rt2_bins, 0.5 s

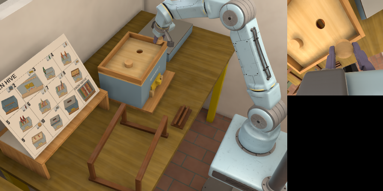R 630 -158 260, 31 -11 -94, -32 -95 1, 38. Camera 94 917 1125, 34 -61 -72, -87 -49 0

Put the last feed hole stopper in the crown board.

0 187 154 106 129 129 149 129
